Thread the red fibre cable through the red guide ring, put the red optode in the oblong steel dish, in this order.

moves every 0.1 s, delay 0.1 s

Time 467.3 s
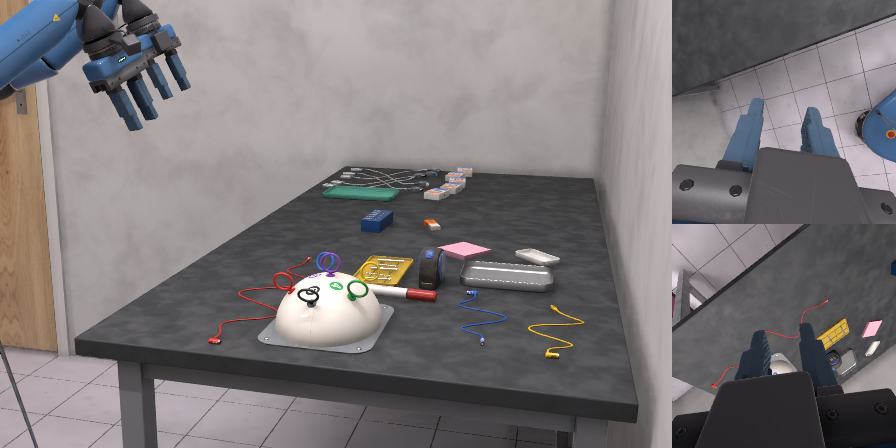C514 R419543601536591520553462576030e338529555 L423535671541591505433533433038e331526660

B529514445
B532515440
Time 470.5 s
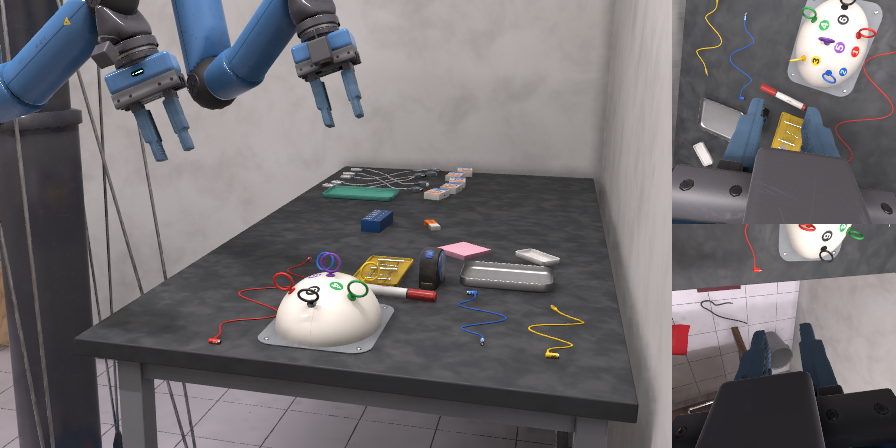C514 R446545526537591482593462499030e362530566 L505538563527591469407533517038e445527631

R501524500e498521501 L501524500e499521501
R500526499e497521501 L500526499e498521502
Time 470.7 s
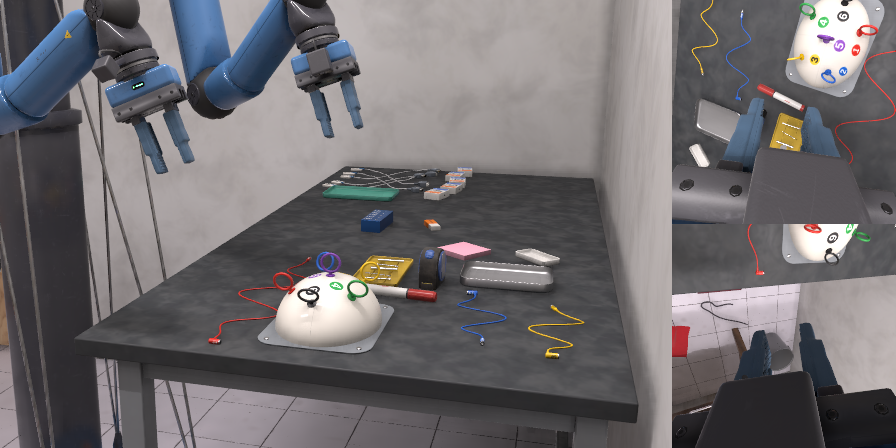C514 R446549526537591482593462499030e362535566 L505541563527591469407533517038e445531631

R500522500e499520501 L500523500e499521501
R500520500e500520500 L500520500e500520500
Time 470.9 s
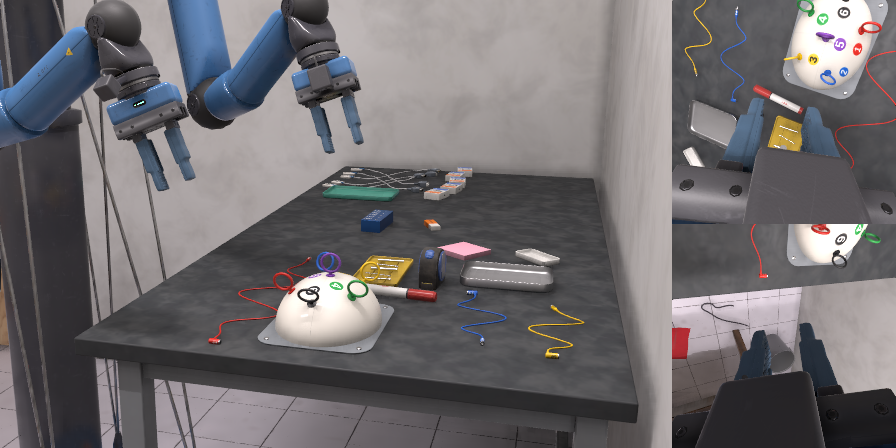C514 R446556526537591482593462499030e361539567 L505548562527591469407533517038e445536631

R500519500e500520500 L499519500e500520500
R500519500e500520500 L499519500e500520500
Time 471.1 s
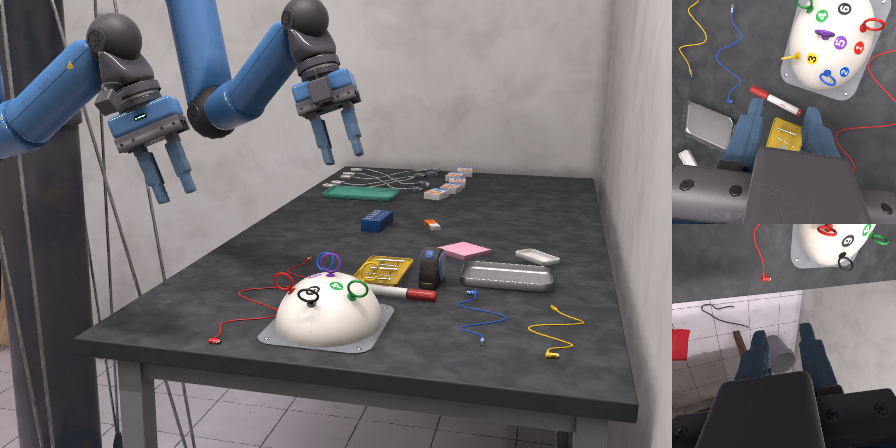C514 R446560526537591482593462499030e361544567 L505553563527591469407533517038e445541631

R500519500e500520500 L500519501e500520500
R500519500e500520500 L500519500e501520500
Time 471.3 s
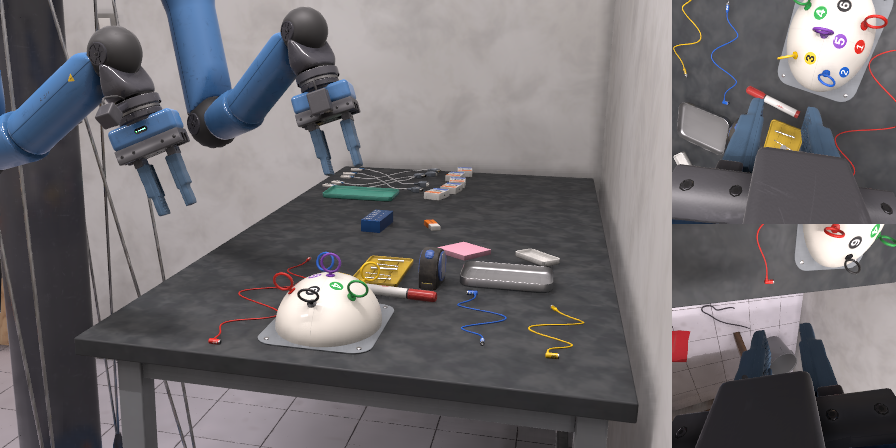C514 R446564526537591482593462499030e361548567 L505556563527591469407533517038e445545631

R500519500e500520500 L500519500e500520499
R500520500e500520500 L500519500e500520500
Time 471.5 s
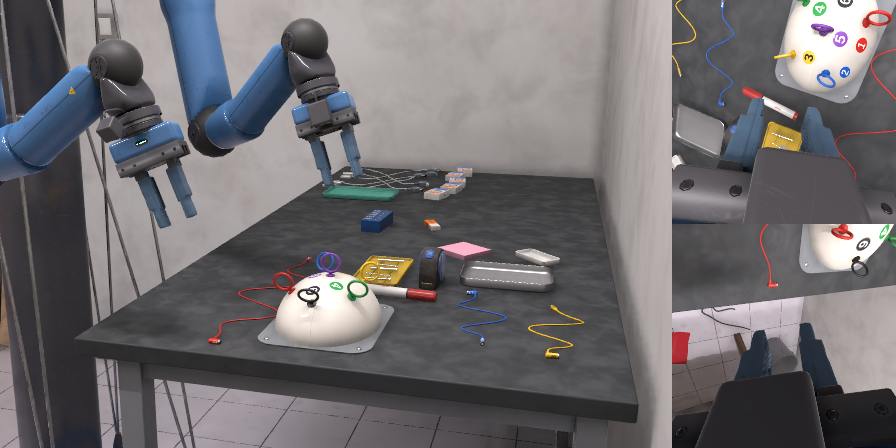C514 R446569526537591482593462499030e361553567 L505562563527591469407533517038e445549631

R499519500e500520500 L500519500e500520500
R499517500e501520500 L500517500e501520499
